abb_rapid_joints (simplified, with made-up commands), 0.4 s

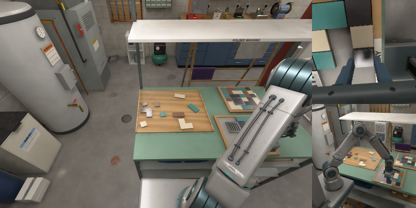R joints 38 40 -19 110 23 34 16, 347 -384 29, 0 0 -100, -100 -4 0, 38. Torso joints 545. Base. Camera 4 151 717, 69 1 -72, 2 -100 0
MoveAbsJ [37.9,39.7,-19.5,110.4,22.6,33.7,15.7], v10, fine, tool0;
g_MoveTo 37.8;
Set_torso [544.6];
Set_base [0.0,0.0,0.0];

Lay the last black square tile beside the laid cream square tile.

MoveAbsJ [38.2,39.9,-19.3,110.4,22.7,33.4,15.4], v10, fine, tool0;
g_MoveTo 0.1;
Set_base [0.2,0.0,0.0];
